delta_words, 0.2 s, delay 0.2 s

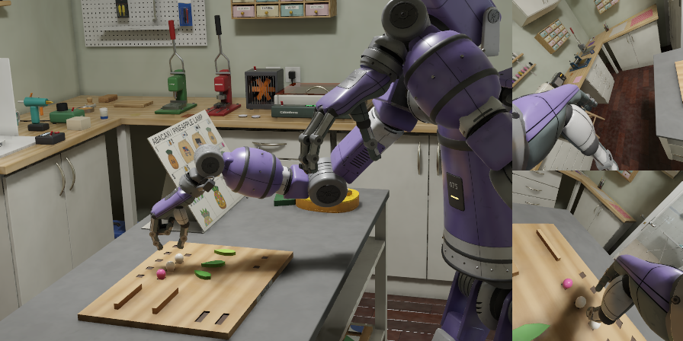R -231 633 1708, 0 100 0, -100 0 -7, 19, tips 15 23 124, 15 70 125, 6 44 74, -10 41 66. L 117 288 1125, 0 100 -1, 93 0 37, 96, tips 15 12 123, 21 -106 124, 4 -106 125, -13 -107 122. Base. Camera 1569, -1 26 97, 100 4 0

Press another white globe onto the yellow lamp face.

R left 4 down 15 near 5 tipaway 0 open 1t500500500i500500500m500500500r500500500 L right 0 tipaway 0 B500500500
